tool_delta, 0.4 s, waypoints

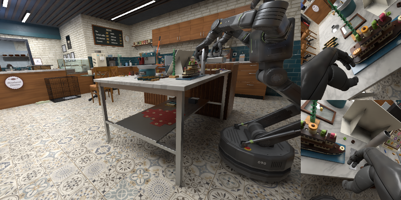R 563 -46 1160, -5 100 -5, -49 2 87, 43, tips 15 17 125, 24 76 125, 6 76 125, -10 40 65, -22 39 60. L 380 -16 1001, 0 100 1, 72 1 -69, 25, tips 15 -27 125, 24 -67 125, 6 -67 125, -10 -41 66, -22 -39 59. Base. Camera 934, -1 27 96, 100 4 0

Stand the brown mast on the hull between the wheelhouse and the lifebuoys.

R411533513500499501501t500500500i500500500r500500500l501500500 L500501501500500500500t500500500i500499500m500501500r500500500l500500500 B500500500
